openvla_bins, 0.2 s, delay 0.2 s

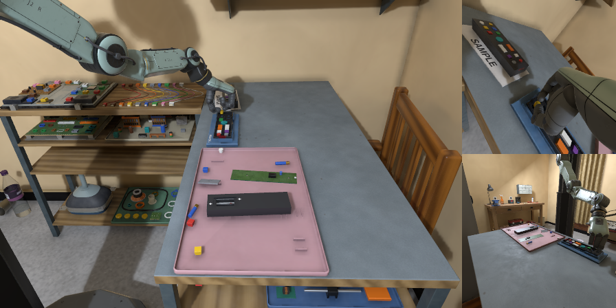R -34 -166 1270, 5 85 52, 91 -25 33, 0, tips 22 42 129, 24 69 131, 8 53 83, -14 49 73. Camera 1359, -3 -85 -52

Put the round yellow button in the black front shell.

128 128 128 128 128 128 0 128 128 128 128 128 128 128 128 128 128 128 128
